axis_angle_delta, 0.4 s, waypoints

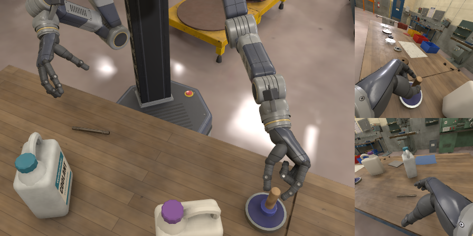R 333 -325 118, 51 51 -70, 73 -68 3, 96, tips 15 -12 123, 21 106 124, 4 106 125, -13 107 122, -28 104 102. L 813 54 94, 54 -66 -53, -79 -62 -3, 12, tips 16 -28 124, 15 -66 125, 7 -44 68, -10 -41 61, -21 -40 55. Camera 1066 -250 705, -63 20 -75, 31 95 -1

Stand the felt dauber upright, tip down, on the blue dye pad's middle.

right position: 0.0 0.0 0.0; rotation: -0.52 -0.82 -0.23 0.1
left position: -2.9 3.5 3.9; rotation: 0.31 0.95 -0.07 0.5; gripper: 3.6; thumb: -0.1 1.6 0.0; index: 0.0 -1.6 0.0; middle: 0.0 0.1 0.5; ring: 0.0 0.0 0.3; little: 0.0 0.1 0.3
